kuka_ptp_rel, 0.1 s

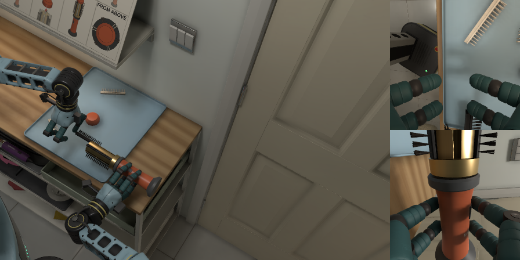R joints 79 16 -117 118 -24 -86 114, 467 75 88, 92 39 -4, 6 -5 100, 34, tips 18 -25 130, 19 25 130, -19 24 130, -19 -24 131. L joints 78 78 -71 124 -79 102 76, 346 296 90, -18 -4 -98, 86 48 -17, 29, tips 19 23 110, 19 -22 109, -19 -22 109, -19 22 109. Torso joints 590. Base. Camera 178 -460 1213, 40 42 -81, 84 -53 13

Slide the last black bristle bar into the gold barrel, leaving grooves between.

R: PTP_REL {A1 0.00, A2 0.00, A3 0.00, A4 0.04, A5 -0.01, A6 -0.05, A7 -0.02}
R: GRIP(19.1)
L: PTP_REL {A1 0.04, A2 -2.06, A3 -0.05, A4 -0.68, A5 -0.27, A6 0.09, A7 1.34}
L: GRIP(28.8)
